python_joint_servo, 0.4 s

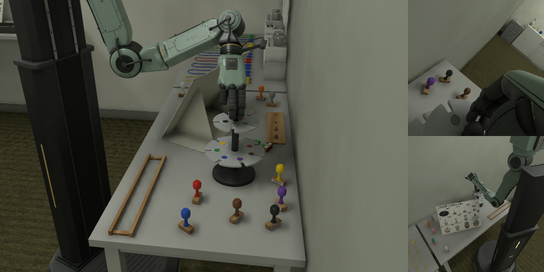R joints -29 8 107 -40 -111 75, 524 101 226, 1 0 -100, 46 -89 0, 24, tips 19 35 148, 31 77 150, 8 78 150, -13 51 68. Torso joints 825. Base. Camera 1007 -879 728, -46 75 -47, 86 52 0
arm.servo_j([-0.499, 0.147, 1.869, -0.698, -1.932, 1.313])
arm.gripper.move(0.024)
arm.move_thumb(0.019, 0.035, 0.148)
arm.move_index(0.031, 0.077, 0.150)
arm.move_middle(0.008, 0.078, 0.150)
arm.move_ring(-0.013, 0.051, 0.068)
torso.move(0.825)
base.move(0.000, 0.000, 0.000)

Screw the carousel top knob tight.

arm.servo_j([-0.498, 0.149, 1.868, -0.697, -1.933, 1.309])
arm.gripper.move(0.027)
arm.move_thumb(0.019, 0.034, 0.148)
arm.move_index(0.031, 0.080, 0.150)
arm.move_middle(0.007, 0.079, 0.150)
